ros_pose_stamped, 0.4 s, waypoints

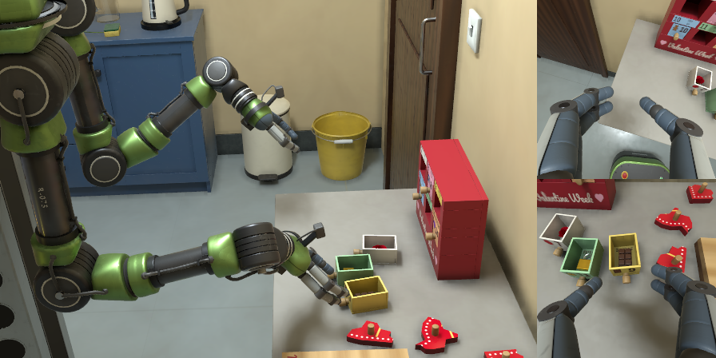R 549 -195 70, 69 1 -72, 2 -100 1, 67, tips 0 -43 145, 12 42 147, -12 41 146. L 545 210 183, 66 2 -75, 4 -100 1, 36, tips 0 27 146, 12 -26 147, -12 -26 147. Base. Camera 309 -1229 920, 10 86 -50, 99 -15 -6
right_pose: {position: {x: 0.5487, y: -0.1948, z: 0.0701}, orientation: {x: 0.928, y: 0.012, z: 0.373, w: 0.000}}
right_gripper: {position: 0.0672}
right_thumb: {thumb_x: 0.0000, thumb_y: -0.0428, thumb_z: 0.1454}
right_index: {index_x: 0.0115, index_y: 0.0416, index_z: 0.1465}
right_middle: {middle_x: -0.0115, middle_y: 0.0415, middle_z: 0.1465}
left_pose: {position: {x: 0.5451, y: 0.2097, z: 0.1827}, orientation: {x: -0.935, y: -0.019, z: -0.353, w: 0.004}}
left_gripper: {position: 0.0359}
left_thumb: {thumb_x: 0.0000, thumb_y: 0.0271, thumb_z: 0.1456}
left_index: {index_x: 0.0115, index_y: -0.0259, index_z: 0.1465}
left_middle: {middle_x: -0.0115, middle_y: -0.0260, middle_z: 0.1465}
base: {forward: 0.0000, left: 0.0000, turn_left: 0.000}

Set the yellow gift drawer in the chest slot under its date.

right_pose: {position: {x: 0.5518, y: -0.1914, z: 0.0606}, orientation: {x: 0.927, y: 0.015, z: 0.375, w: -0.003}}
right_gripper: {position: 0.0677}
right_thumb: {thumb_x: 0.0000, thumb_y: -0.0431, thumb_z: 0.1454}
right_middle: {middle_x: -0.0115, middle_y: 0.0418, middle_z: 0.1465}
left_pose: {position: {x: 0.4320, y: 0.3397, z: 0.1931}, orientation: {x: -0.935, y: -0.076, z: -0.345, w: 0.028}}
left_gripper: {position: 0.0362}
left_thumb: {thumb_x: 0.0000, thumb_y: 0.0267, thumb_z: 0.1452}
left_index: {index_x: 0.0115, index_y: -0.0262, index_z: 0.1466}
left_middle: {middle_x: -0.0115, middle_y: -0.0263, middle_z: 0.1466}
